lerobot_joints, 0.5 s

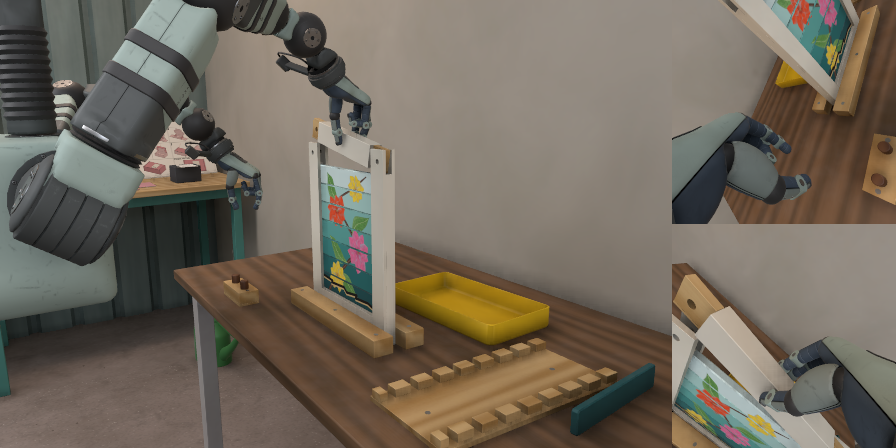R joints 147 5 57 79 53 -26 -5, 555 6 353, 1 18 -98, 100 0 1, 19, tips 14 25 106, 19 57 108, 3 56 109, -9 33 55. L joints 160 65 31 117 49 -14 -68, 462 294 198, -1 0 -100, -87 50 1, 18, tips 13 -18 104, 13 -61 105, 5 -36 62, -8 -34 55. Torso joints 597. Base. Camera 21 -910 422, 47 86 -21, 87 -49 -3
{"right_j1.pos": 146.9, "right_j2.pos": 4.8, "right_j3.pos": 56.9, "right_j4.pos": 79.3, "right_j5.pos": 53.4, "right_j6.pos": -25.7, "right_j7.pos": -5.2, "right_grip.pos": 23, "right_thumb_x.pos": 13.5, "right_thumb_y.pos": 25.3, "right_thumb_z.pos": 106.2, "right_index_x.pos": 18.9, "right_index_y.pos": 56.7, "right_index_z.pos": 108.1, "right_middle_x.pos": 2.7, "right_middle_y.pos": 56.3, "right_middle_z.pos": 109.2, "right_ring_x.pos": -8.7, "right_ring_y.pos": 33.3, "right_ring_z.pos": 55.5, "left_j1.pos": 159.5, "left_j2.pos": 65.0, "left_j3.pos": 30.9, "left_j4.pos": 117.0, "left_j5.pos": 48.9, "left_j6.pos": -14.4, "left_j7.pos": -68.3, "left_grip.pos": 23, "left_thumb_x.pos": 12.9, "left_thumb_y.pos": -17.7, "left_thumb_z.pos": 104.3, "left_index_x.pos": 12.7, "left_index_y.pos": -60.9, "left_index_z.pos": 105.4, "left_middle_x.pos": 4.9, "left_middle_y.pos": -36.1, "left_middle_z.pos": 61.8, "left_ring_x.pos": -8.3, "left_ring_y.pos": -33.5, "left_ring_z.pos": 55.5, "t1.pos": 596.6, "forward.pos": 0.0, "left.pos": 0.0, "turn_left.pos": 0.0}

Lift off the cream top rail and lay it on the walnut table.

{"right_j1.pos": 148.8, "right_j2.pos": 1.6, "right_j3.pos": 55.4, "right_j4.pos": 74.5, "right_j5.pos": 55.0, "right_j6.pos": -30.2, "right_j7.pos": -8.0, "right_grip.pos": 5, "right_thumb_x.pos": 12.8, "right_thumb_y.pos": 44.5, "right_thumb_z.pos": 100.2, "right_index_x.pos": 18.1, "right_index_y.pos": 46.6, "right_index_z.pos": 105.9, "right_middle_x.pos": 3.5, "right_middle_y.pos": 44.0, "right_middle_z.pos": 105.2, "right_ring_x.pos": -8.7, "right_ring_y.pos": 33.3, "right_ring_z.pos": 55.6, "left_j1.pos": 159.7, "left_j2.pos": 65.1, "left_j3.pos": 30.9, "left_j4.pos": 117.1, "left_j5.pos": 49.0, "left_j6.pos": -14.4, "left_j7.pos": -68.3, "left_grip.pos": 23, "left_thumb_x.pos": 12.9, "left_thumb_y.pos": -17.4, "left_thumb_z.pos": 104.5, "left_index_x.pos": 13.1, "left_index_y.pos": -60.4, "left_index_z.pos": 105.9, "left_middle_x.pos": 4.8, "left_middle_y.pos": -36.4, "left_middle_z.pos": 61.2, "left_ring_x.pos": -8.2, "left_ring_y.pos": -33.5, "left_ring_z.pos": 55.0, "t1.pos": 596.6, "forward.pos": -0.1, "left.pos": 0.0, "turn_left.pos": 0.0}
